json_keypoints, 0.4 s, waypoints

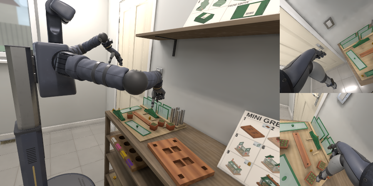R 576 -287 172, 0 0 -100, 87 49 0, 72, tips 15 -12 123, 16 105 124, 6 44 74, -10 40 66, -21 39 60. L 490 139 388, 0 0 -100, -100 0 0, 96, tips 15 12 123, 21 -106 124, 4 -106 125, -13 -107 122, -28 -104 102. Base. Camera -79 -930 484, 60 75 -26, 79 -61 8
{"right": {"points": [575.9, -286.8, 292.5, 536.0, -309.4, 172.4, 615.9, -264.0, 172.5], "thumb": [15.1, -12.3, 123.0], "index": [15.6, 105.5, 123.8], "middle": [6.0, 43.9, 74.3], "ring": [-10.1, 40.1, 66.1], "little": [-21.2, 38.7, 59.9]}, "left": {"points": [490.5, 138.9, 508.1, 432.3, 138.9, 388.2, 548.3, 138.9, 388.1], "thumb": [15.1, 12.0, 123.1], "index": [21.1, -105.7, 124.2], "middle": [4.0, -106.2, 125.3], "ring": [-12.5, -106.9, 121.5], "little": [-28.1, -104.4, 102.2]}, "base": [0.0, 0.0, 0.000]}

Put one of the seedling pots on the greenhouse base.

{"right": {"points": [577.4, -288.3, 292.5, 539.3, -309.5, 172.3, 615.8, -266.3, 172.6], "thumb": [15.1, -7.3, 124.0], "index": [14.6, 100.5, 124.8], "middle": [6.3, 43.9, 74.8], "ring": [-10.4, 39.7, 66.7], "little": [-20.9, 38.6, 59.6]}, "left": {"points": [490.1, 141.7, 508.1, 431.9, 141.7, 388.2, 547.9, 141.7, 388.1]}, "base": [0.0, 0.0, -0.001]}
